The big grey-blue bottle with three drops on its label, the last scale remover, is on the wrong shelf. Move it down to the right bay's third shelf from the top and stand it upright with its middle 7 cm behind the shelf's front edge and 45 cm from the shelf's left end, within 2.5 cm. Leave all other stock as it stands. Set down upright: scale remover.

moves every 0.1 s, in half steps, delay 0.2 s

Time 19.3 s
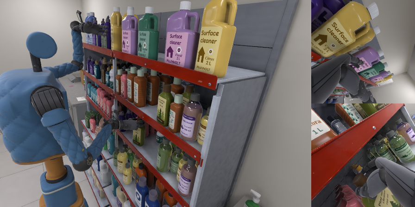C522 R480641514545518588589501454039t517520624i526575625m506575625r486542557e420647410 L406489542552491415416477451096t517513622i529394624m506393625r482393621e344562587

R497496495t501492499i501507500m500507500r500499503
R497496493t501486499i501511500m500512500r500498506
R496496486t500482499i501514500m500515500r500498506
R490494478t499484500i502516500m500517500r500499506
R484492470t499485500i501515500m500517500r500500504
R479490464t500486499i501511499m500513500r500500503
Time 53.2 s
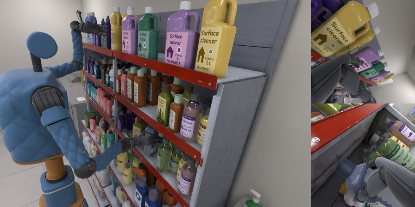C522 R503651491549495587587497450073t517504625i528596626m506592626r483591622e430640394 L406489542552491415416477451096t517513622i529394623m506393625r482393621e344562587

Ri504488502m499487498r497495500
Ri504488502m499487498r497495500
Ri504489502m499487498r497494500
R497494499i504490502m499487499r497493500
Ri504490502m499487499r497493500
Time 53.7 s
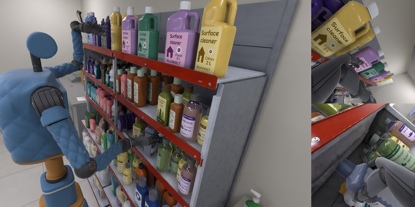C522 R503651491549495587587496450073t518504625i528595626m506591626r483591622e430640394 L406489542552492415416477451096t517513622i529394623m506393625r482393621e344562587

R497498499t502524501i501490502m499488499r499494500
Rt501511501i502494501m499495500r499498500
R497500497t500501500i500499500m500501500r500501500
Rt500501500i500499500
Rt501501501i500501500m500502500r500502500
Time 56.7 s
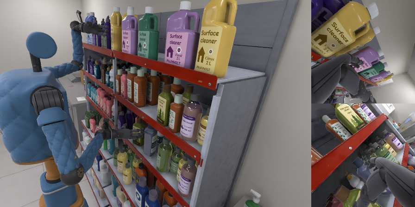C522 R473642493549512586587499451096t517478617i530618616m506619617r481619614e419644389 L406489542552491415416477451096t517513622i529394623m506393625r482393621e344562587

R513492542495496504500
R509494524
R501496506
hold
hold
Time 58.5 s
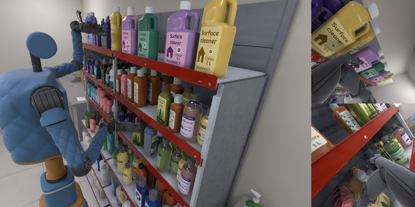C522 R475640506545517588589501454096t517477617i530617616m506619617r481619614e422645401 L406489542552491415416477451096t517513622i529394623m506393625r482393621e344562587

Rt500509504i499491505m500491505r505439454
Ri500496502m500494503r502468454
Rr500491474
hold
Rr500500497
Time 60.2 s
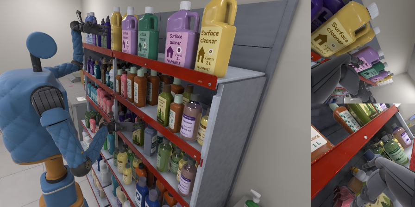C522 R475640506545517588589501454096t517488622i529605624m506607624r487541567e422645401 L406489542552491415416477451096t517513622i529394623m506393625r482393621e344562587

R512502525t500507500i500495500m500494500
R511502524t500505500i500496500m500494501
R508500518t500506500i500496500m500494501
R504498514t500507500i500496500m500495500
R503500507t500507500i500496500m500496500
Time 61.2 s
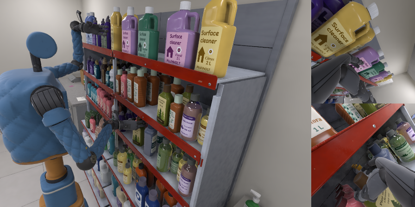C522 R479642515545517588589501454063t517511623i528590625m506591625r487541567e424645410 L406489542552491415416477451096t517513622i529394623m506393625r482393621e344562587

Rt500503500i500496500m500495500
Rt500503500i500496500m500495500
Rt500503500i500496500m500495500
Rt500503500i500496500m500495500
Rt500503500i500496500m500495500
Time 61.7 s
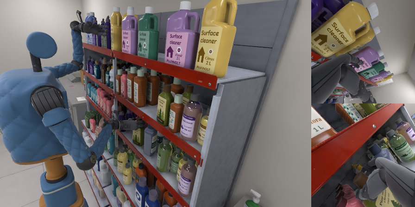C522 R479642515545517588589501454052t517515623i527584625m506583625r487541567e424645410 L406489542552491415416477451096t517513622i529394623m506393625r482393621e344562587

Rt500503500i500495500m500495500
Rt500503500i500495500m500495500
Rt500503500i500495500m500495500
Rt500503500i499495500m500495500
Rt500498500i499494500m500499500
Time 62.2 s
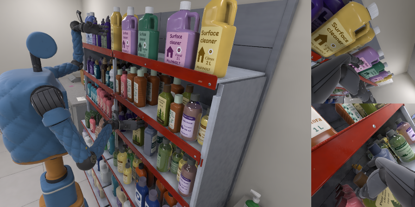C522 R479642515545517588589501454041t517519624i526577625m506576625r487541567e424645410 L406489542552491415416477451096t517513622i529394623m506393625r482393621e344562587

Ri499494500
Rt500506499i500497499m500496498
Rt501521496i499491498m500489497r500500497
Rt503533490i499484495m500483494
R497496499t504535488i499481495m500482494r500500497
R498492496498500501500t504535488m500481493r500500497
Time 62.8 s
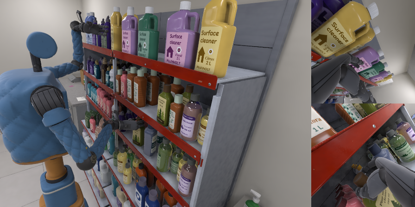C522 R480642515545517588589501454036t517521623i526572625m506573624r487541565e425645410 L406489542552491415416477451096t517513622i529394623m506393625r482393621e344562587

R498488496499500503500r500500497
R498480496r500500497
R499470498r500500497
R499464498
R497466497r500501497
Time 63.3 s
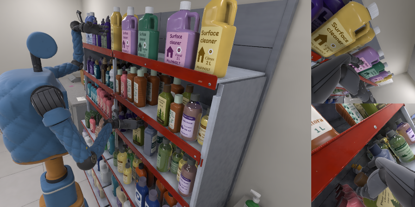C522 R479640515545519587589502454034t515522623i526571624m506573624r487541561e425645410 L406489542552491415416477451096t517513622i529394623m506393625r482393621e344562587

R497472497
R498480496
Rt507535488r500501499
hold
hold
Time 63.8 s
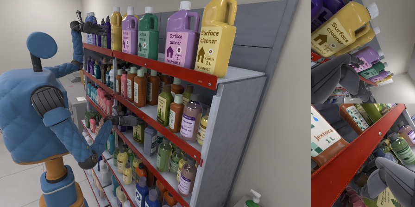C522 R479634515545518587589502454034t515521623i526571624m506573624r487542557e426644411 L406489542552491415416477451096t517513622i529394623m506393625r482393621e344562587

hold
hold
hold
R481496478500506500500
R463496458500510500500
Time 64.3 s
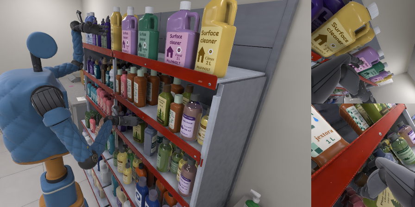C522 R480634515545518587589501454034t515521623i526571624m506573624r486542557e426644411 L406489542552491415416477451096t517513622i529394623m506393625r482393621e344562587

R452494447503514501500t508535488
R449488442502516499500
R448476440500518500500e467510482
R451462441500520500500e472510491
R462442447500520500500
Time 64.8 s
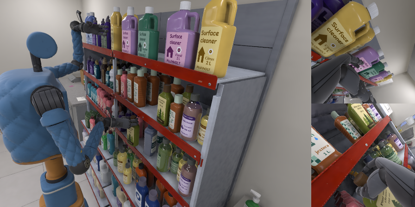C522 R469633503555518582583502444034t517521623i526571625m506573624r486542557e418647405 L405489542551491415416477451096t517513622i529394623m506393625r482393621e344562587

R474424453500520500500
R485406458502520499500
R492396468502520499500
R497392475500520500500
R500390480499518498500e523484593
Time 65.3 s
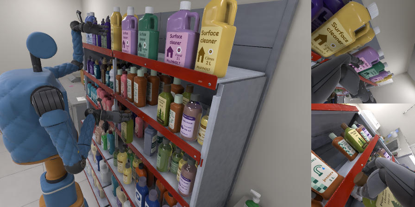C522 R462615489569518570571502429034t517521623i526571625m506572624r486542557e412649408 L406489542552491415416477451096t517513622i529394623m506393625r482393621e344562587

R499388483501516497500e532474598
R500388485502514499500e532464604
R505390487500510500500e542454602
R509392487e570436585
R516400486e573432568
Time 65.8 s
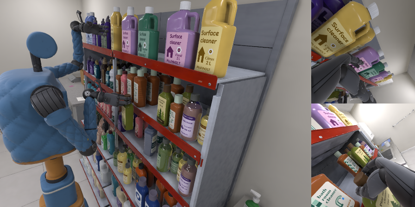C522 R463585484579518558559502419034t517521623i526571625m506572624r486542557e417644434 L406489542552491415416477451096t517513622i529394623m506393625r482393621e344562587

R523408483
R527420481502498499500
R528432480502496499500
R536444483501496497500e537462509
R547454487501496497500e543468493
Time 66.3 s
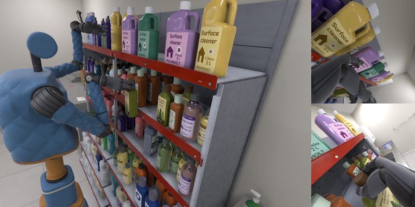C522 R470561481579519558559502419034t517521623i526571625m506572624r486542557e432627453 L406489542552491415416477451096t517513622i529394623m506393625r482393621e344562587

R557466489e536478488
R565476492500498500500e526488486
R571486496e520496482
R573492497502498499500e519502478
R574496499502496499500
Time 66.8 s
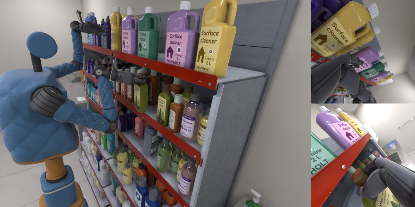C522 R486552479577518561562502421034t517521623i526571625m506572624r486542557e441619453 L406489542552491415416477451096t517513622i529394623m506393625r482393621e344562587

R576496498
R567496498500498500500
R553498495
R529504496501500497500
R507512497
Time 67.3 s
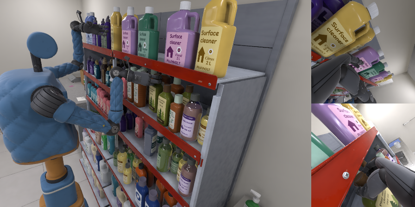C522 R507553480576519563564502423034t517521623i526571625m506572624r486542557e446618447 L406489542552491415416477451096t517513622i529394623m506393625r482393621e344562587

R497518497
R495520498
R497522497
R497516497500500500500m500482494
R497506497
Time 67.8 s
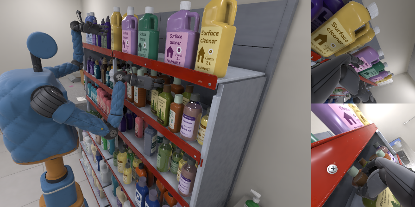C522 R509559480576518563564502423034t517521623i526571625m506572624r486542557e444622444 L406489542552491415416477451096t517513622i529394623m506393625r482393621e344562587

hold
R498500496
hold
R498502496t503528492i499487497m500487496
Rt501510498i500495499m500495499
R497502495t500499500i500501500m500501500
Rt500499500i500501500m500501500
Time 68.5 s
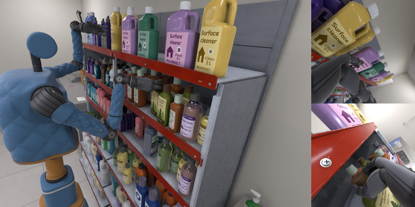C522 R509560480576517563564501423035t518521624i526571625m506572624r486542557e443624443 L406489542552491415416477451096t517513622i529394623m506393625r482393621e344562587

Rt500499500i500502500m500502500
Rt500499500i500502500m500502500
Rt499496500i501505500m500506500r500499501
R497496493t499491499i501510500m500511500r500499505
R491496491t499486499i501515500m500515500r500498506
R478492481t499486499i501515500m500514500r500498506
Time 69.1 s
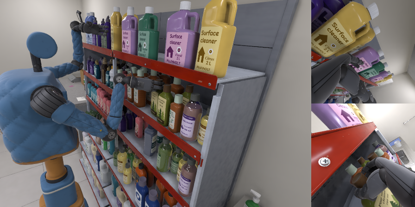C522 R509561480576518563564502423044t518515624i526575625m506576625r487542557e443625443 L406489542552491415416477451096t517513622i529394623m506393625r482393621e344562587

R462490469t500492500m500508500r500499505
R445490457500504500500
R434494451497512499500t500500501i500501500
R425504453497520499500e492508497
R426512459498526501500t500501500r500500501e491508500
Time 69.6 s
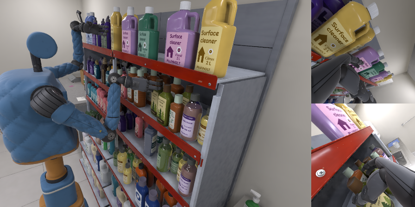C522 R501559473577518562563502422076t517500623i528592625m506593625r487540566e442626442 L406489542551491415416477451096t517513622i529394623m506393625r482393621e344562587

R444512469500524500500
R462508480500516500500
R482504489500508500500
hold
hold
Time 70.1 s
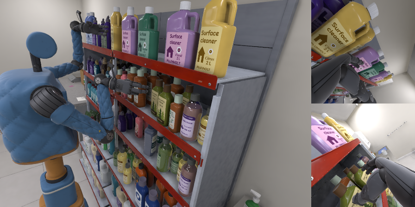C522 R485562463587518546547500411075t517501623i528593625m506593625r487540567e440628442 L406489542552491415416477451096t517513622i529394623m506393625r482393621e344562587

hold
hold
hold
hold
hold
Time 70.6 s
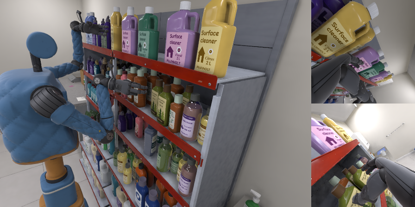C522 R485562463588518545546500411075t517501623i528593625m506593625r487540567e439628442 L406489542552491415416477451096t517513622i529394623m506393625r482393621e344562587

hold
hold
hold
hold
hold
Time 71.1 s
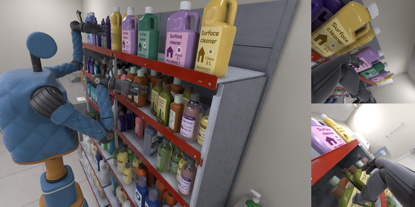C522 R485562463587518545546500411075t517501623i528593625m506593625r487540567e440628442 L406489542552491415416477451096t517513622i529394623m506393625r482393621e344562587

done
